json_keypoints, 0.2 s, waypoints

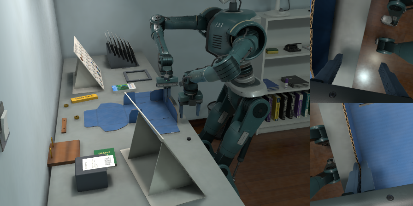R 372 -7 51, 3 19 -98, 100 0 4, 3. L 302 164 34, 0 -17 -99, -100 0 0, 72. Base. Camera 750 1673 786, -17 -90 -40, -98 20 -4
{"right": {"points": [367.9, -29.5, 168.5, 360.6, -6.5, 50.4, 383.2, -6.5, 51.2]}, "left": {"points": [302.6, 184.6, 152.0, 256.0, 164.6, 33.8, 348.3, 164.3, 33.5]}, "base": [0.0, 0.0, 0.000]}

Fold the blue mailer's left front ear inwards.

{"right": {"points": [367.8, -30.2, 168.1, 361.7, -6.8, 50.2, 381.6, -6.7, 50.8]}, "left": {"points": [315.3, 183.8, 150.5, 268.7, 163.8, 32.3, 361.0, 163.5, 32.0]}}
